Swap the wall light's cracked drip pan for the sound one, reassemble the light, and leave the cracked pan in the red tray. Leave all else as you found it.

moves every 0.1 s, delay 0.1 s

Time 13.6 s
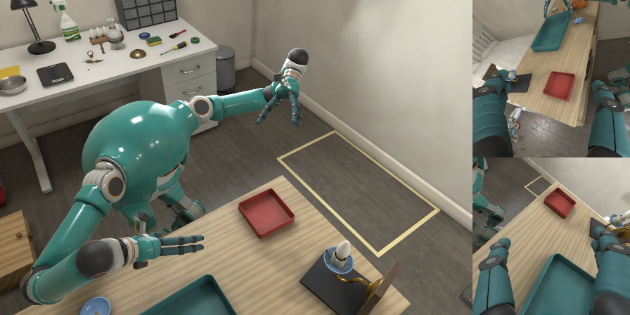C545 R461690356555562556583461461126t500425646i512574647m488574647e378707332 L534668453467550420430544556126t500575645i512426647m488426647e540703536

hold
R500498500 L500497500
R499491501e500493500 L499491500e500494497
R499484501e500485501 L499484501e500488495
R500478500e500479501 L499478501e499482495
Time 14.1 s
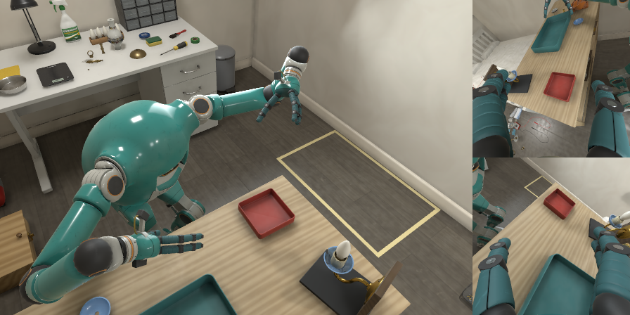C545 R461686356555562556583460461126t500425646i512574647m488574647e378704333 L534664453468550420430544556126t500575645i512426647m488426647e540700535

R500474500500500499500e501475501 L499474500500500499500e499477495
R500474500e501476501 L500475500e499477496
R500477500e501478501 L500477500e499479497
R500481500e501481501 L500481500e498482499
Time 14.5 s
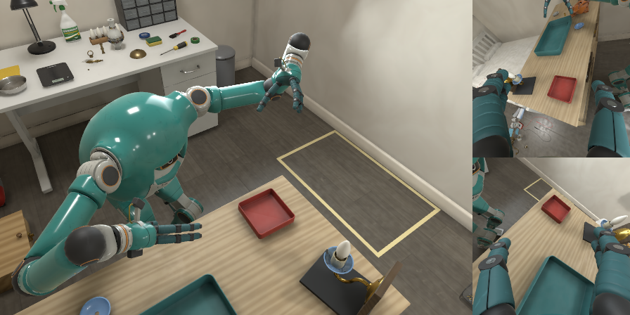C545 R461675356556562556583460461126t500425646i512574647m488574647e378693333 L534653453468550420430545556126t500575645i512426647m488426647e540689533

R500481500e501481501 L500481500e498481499
R500479500e501479501 L500478500e498480499
R500479500e501479501 L500479500e498480499
R500481500e501481501 L500481500e498482499
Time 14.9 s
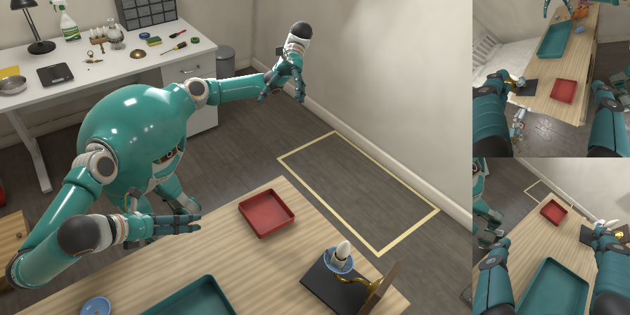C545 R461666356556561556583460461126t500425646i512574647m488574647e379684334 L534644453468550420430545556126t500575645i512426647m488426647e539680532

R501484500e502484501 L501485499e498484499
R501490499500500501500e501488502 L502491499500500501500e497488501
R501497499 L502497499
R501501500
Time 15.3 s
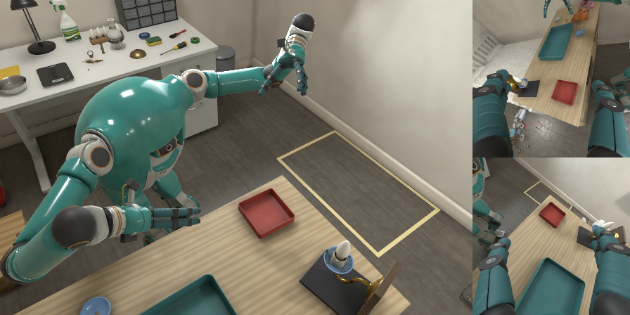C545 R461661356555562556583460461126t500425646i512574647m488574647e379679334 L534639453468550420430544556126t500575645i512426647m488426647e538675532

hold
hold
hold
hold
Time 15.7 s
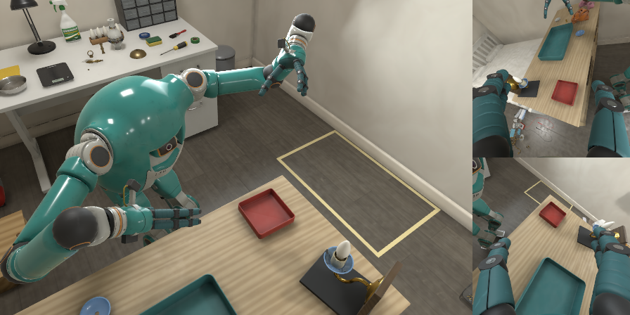C545 R462661356555562556583461461126t500425646i512574647m488574647e379679334 L534639453468550420430544556126t500575645i512426647m488426647e538676532

L500500500
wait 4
R492507497501506502500t500504500i500496500m500496500
R485514494502512504500t500512500i500488500m500488500
R481517492503515505500
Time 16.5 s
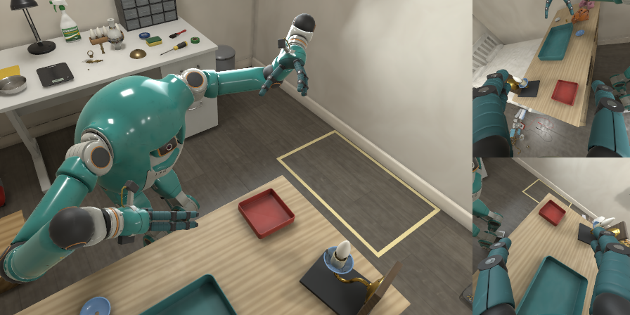C545 R458664354558563551581464453121t500430646i512568647m488568647e374682335 L534639453467550420430544556126t500575645i512426647m488426647e538676532

R480518492503516505500t500510499i500491499m500491499
R480519492503516506500t500504501i500497501m500497501
R480519492503516506500t500497500i500498500m500498500
R480519492502516506500t500499500
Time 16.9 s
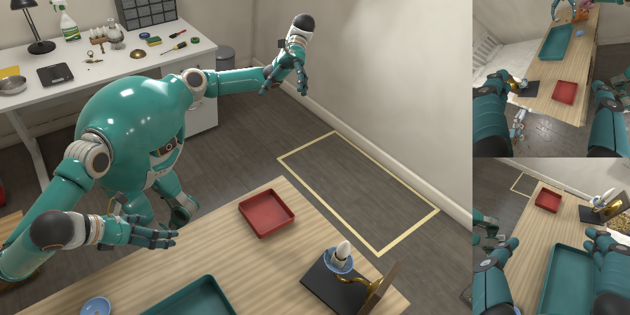C545 R450673350565566539569473433106t500438646i512560647m488560647e364691339 L534639453467550420430544556126t500575645i512426647m488426647e538676532

R480520492502516506500t500502499
R480519492503516506500t500508501i500495501m500495501
R480519492503516505500t500519501i500486501m500486501
R480519492503516506500t500503500i500498500m500498500
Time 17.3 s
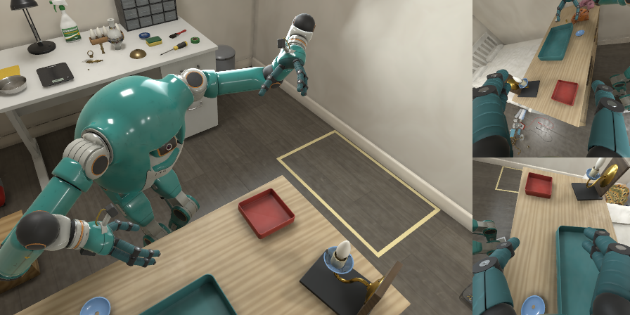C545 R441682346567570525551481416092t500445647i512555648m488555648e356699345 L534639453468550420430544556126t500575645i512426647m488426647e538676532

R481519492503516506500t500495499i500504499m500504499
R481519492503516506500i500508499m500508499e478507515
R480519492503516506500e474503517
R480519492503516506500
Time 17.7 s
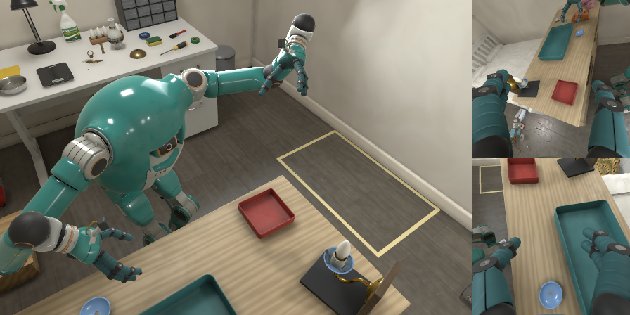C545 R432690342565575512530489405100t500440646i512558647m488558647e347703351 L534639453468550420430544556126t500575645i512426647m488426647e538676532

R481519491503516506500
R481519491502516506500e478501517
R481520492502516506500e476497518
R480519492503516505500e481501517
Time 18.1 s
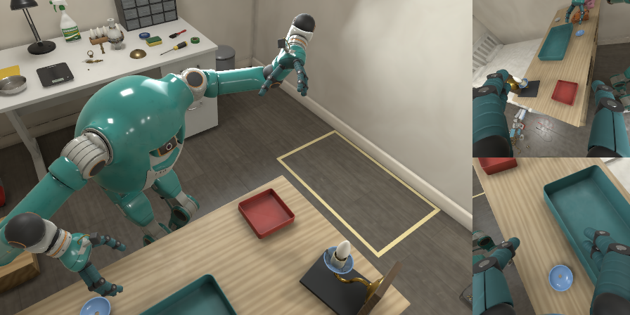C545 R423699338560580499506494400101t500440646i512558647m488558647e338704359 L534639453468550420430544556126t500575645i512426647m488426647e538676532

R481519492503516505500
R481519492503516506500
R481519491503516506500
R481519491503516506500
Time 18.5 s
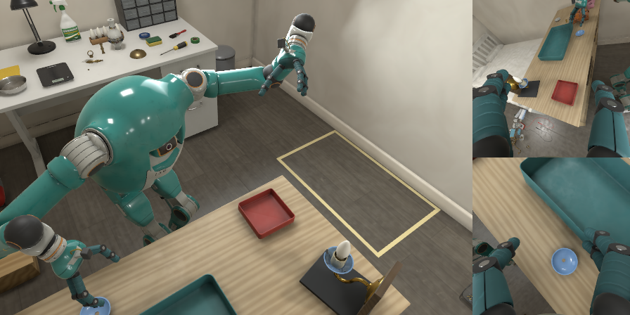C545 R414708334552585489482499402101t500440646i512559647m488559647e332706365 L534639453468550420430544556126t500575645i512426647m488426647e538676532

R482519492503516506500
R482520492503517505500e485493514
R482520492502516505500e483489515
R482521493502511504500
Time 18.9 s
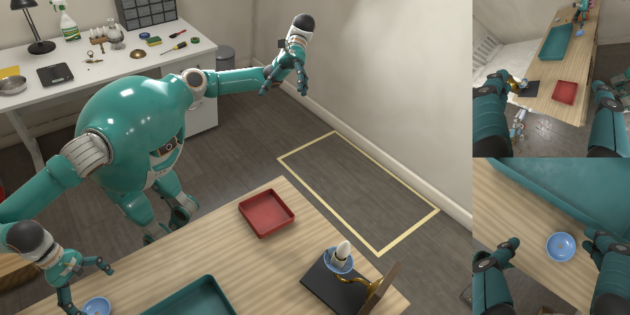C545 R406717330541589481458500409101t500440646i512559647m488559647e326704371 L534639453468550420430544556126t500575645i512426647m488426647e538676532

R485522493501507503500
R491520495
R497516498500501500500
R499508500
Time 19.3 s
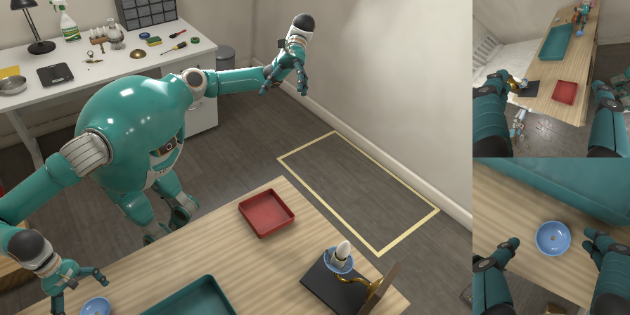C545 R401725328537591480452500412101t500440646i512559647m488559647e324707376 L534639453468550420430544556126t500575645i512426647m488426647e538676532

hold
R500500500
hold
R500502500
R500510500
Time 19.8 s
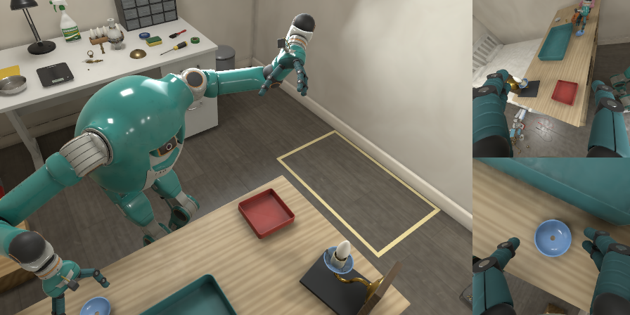C545 R401726328537591480452500412101t500440646i512559647m488559647e324707377 L534639453468550420430544556126t500575645i512426647m488426647e538676532

R501519499
R501524499
R500524500
R500519500
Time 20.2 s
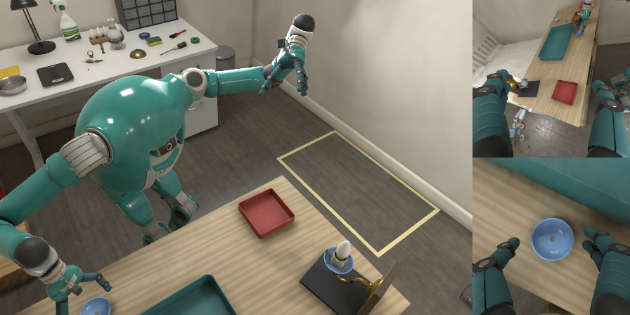C545 R401735328537591480452500412101t500440646i512559647m488559647e324711381 L534639453468550420430544556126t500575645i512426647m488426647e538676532

R500513500
R500507500
hold
hold
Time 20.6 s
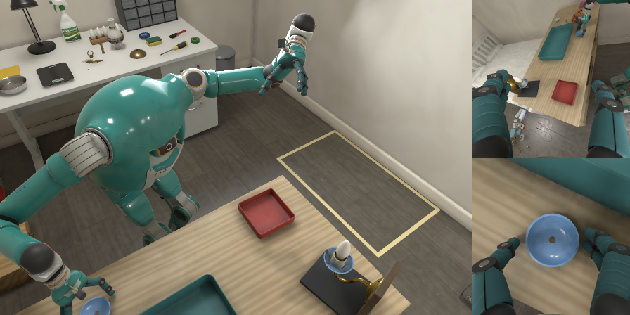C545 R401740328537591479452500412101t500440646i512559647m488558647e324712382 L534639453468550420430544556126t500575645i512426647m488426647e538676532

Rt500505500i500497500m500497500
Rt500506500i500496500m500496500
Ri500496500
Ri500496500m500495500
Ri500496500m500495500
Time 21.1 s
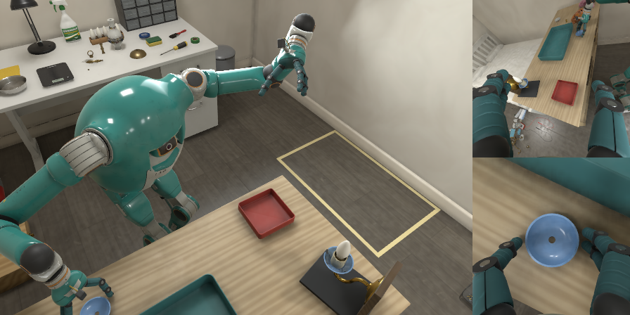C545 R401740328537591479452500412091t500446646i512553647m488555646e324712382 L534639453468550420430544556126t500575645i512426647m488426647e538676532

Rt500501500i500496500m500495500
Rt500502500i500496500m500494500
Rt500503500i500496500m500494500
Rt500503500i500495500m500494501
Rt500503500i500495500m500494501
Rt500503500i500495500
Rt500503500i500495500m500495500
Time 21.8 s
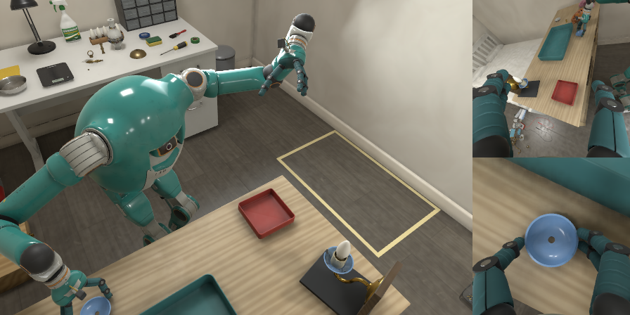C545 R401739328537591479452500412080t500450646i512546647m488549647e324712382 L534639453468550420430544556126t500575645i512426647m488426647e538676532

Rt500503500i500495500
Rt500503500i500500499m500495500
Rt500498500i500501500m500495500
Rm500495500
Rm500495500
Rm500495500
Rm500495500
Rm500495500
Rm500495500
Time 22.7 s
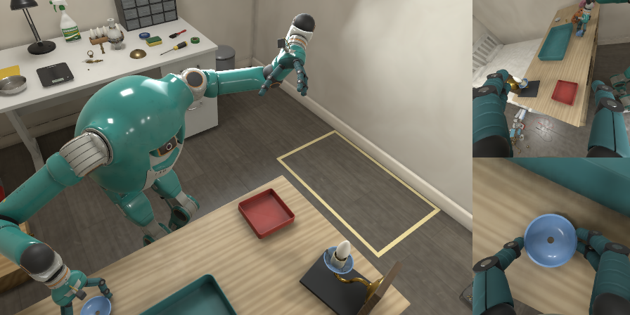C545 R401739328537591479452500412078t500449646i512546647m488543646e324712382 L534639453468550420430544556126t500575645i512426647m488426647e538676532

Rm500495500
Rm500495500
Rm500495500
Rt500503500m500499500
Rt500507500i500497500m500497500
Rt500510500i500494500m500494500
Rt500510500i500493500m500492500
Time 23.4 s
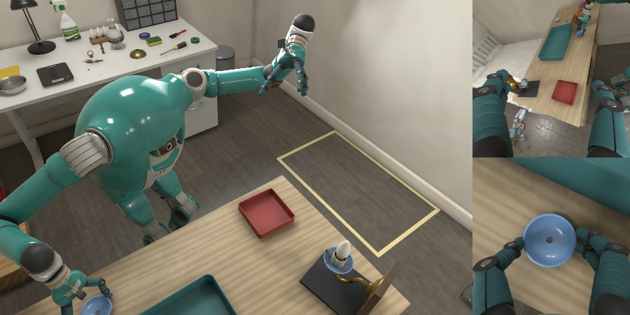C545 R401739328537591479452500412074t500451646i512545647m488541646e324712382 L534639453468550420430544556126t500575645i512426647m488426647e538676532

R500499500m500491500
R500490500t500509499i500493499m500490499
R502478500
R510469504
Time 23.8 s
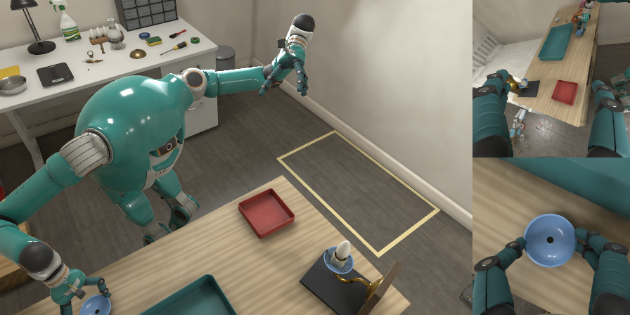C545 R401735328537591480452500412072t500452645i512543646m488540646e324710380 L534639453468550420430544556126t500575645i512426647m488426647e538676532

R521466510500498500500
R532475517500496500500
R541485522500494500500
R546492524501493500500
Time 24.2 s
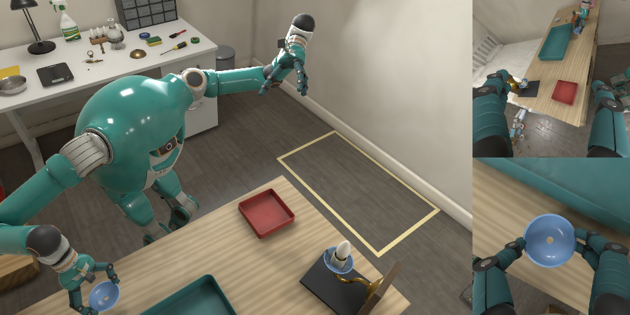C545 R415724335538591481457500410072t500452645i512543646m488540646e329704367 L534639453468550420430544556126t500575645i512426647m488426647e538676532

R547495524501493500500
R546496525500493500500
R546496526500492499500
R545496527501492499500
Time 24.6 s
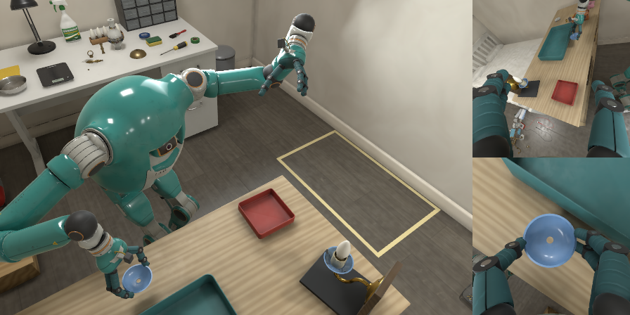C545 R436722346539591485467499406072t500452645i512543646m488540646e343694351 L534639453468550420430544556126t500575645i512426647m488426647e538676532

R542496527501493500500
R534497522500494500500
R526498517500496499500
R522498516501496499500
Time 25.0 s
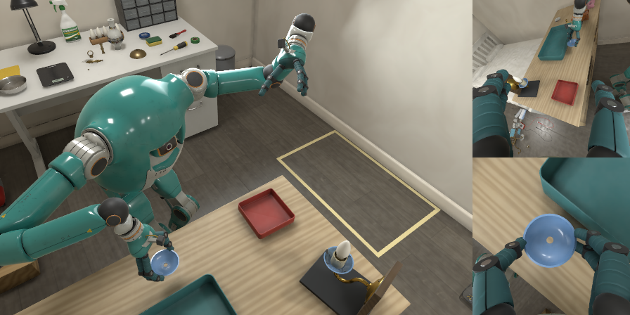C545 R451720355540591488474499403072t500452645i512543646m488540646e357677341 L534639453468550420430544556126t500575645i512426647m488426647e538676532

R521498515501496499500
R520498514501497499500
R520497514501497499500
R520498514501496499500
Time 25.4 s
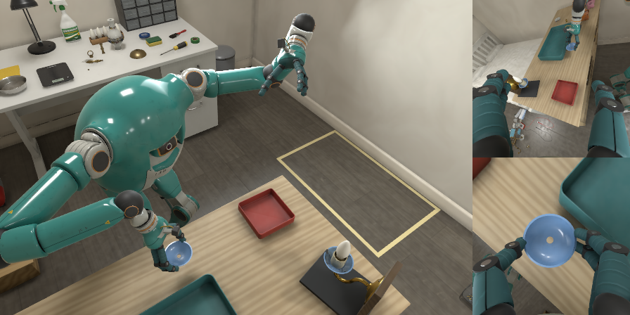C545 R460719362541591491479500402072t500452645i512543646m488540646e368673337 L534639453468550420430544556126t500575645i512426647m488426647e538676532

R519498514500496500500
R524497518500496500500
R533496527500494500500
R538496533499493500500
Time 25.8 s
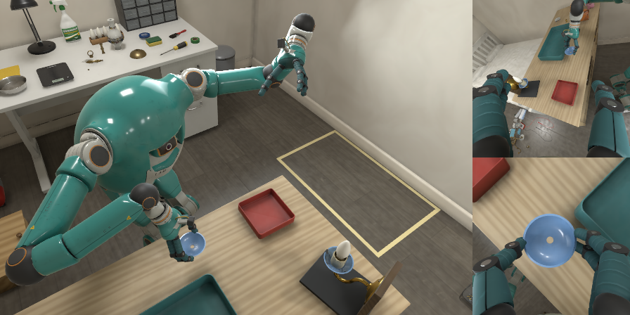C545 R472718371542591495486501401072t500452645i512543646m488540646e388685334 L534639453468550420430544556126t500575645i512426647m488426647e538676532

R539495535499493499500
R538495536500493499500
R537496537500493500500
R537496538500493500500
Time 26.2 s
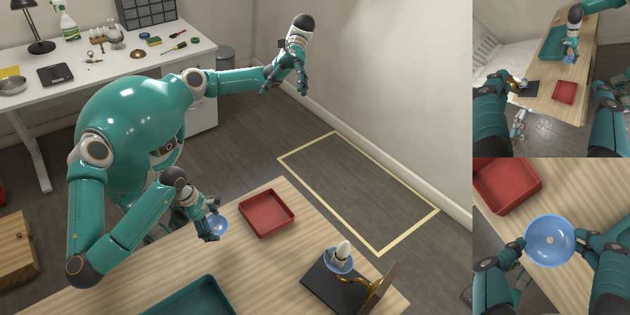C545 R489717387542591499497500400072t500452645i512543646m488540646e416692338 L534639453468550420430544556126t500575645i512426647m488426647e538676532

R536496538500493499500
R534496539500493499500e547498522
R534495540500493499500e544495524
R533495539501493499500
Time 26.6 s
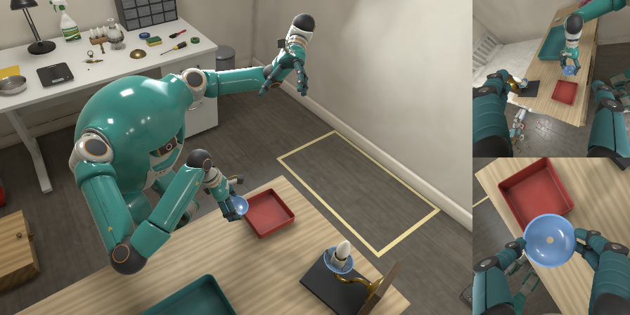C545 R505715404542591503508500400072t500452645i512543646m488540646e438692348 L534639453468550420430544556126t500575645i512426647m488426647e538676532

R532496538501493500500
R528497533500494500500
R522497526500496499500
R514498516500497499500
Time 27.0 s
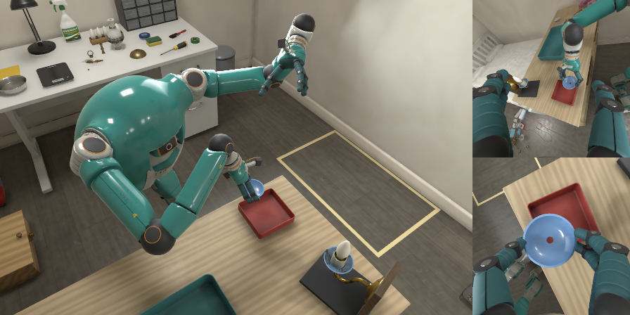C545 R517714419541591507516500401072t500452645i512543646m488540646e452690360 L534639453468550420430544556126t500575645i512426647m488426647e538676532

R505499506
hold
hold
R500500500
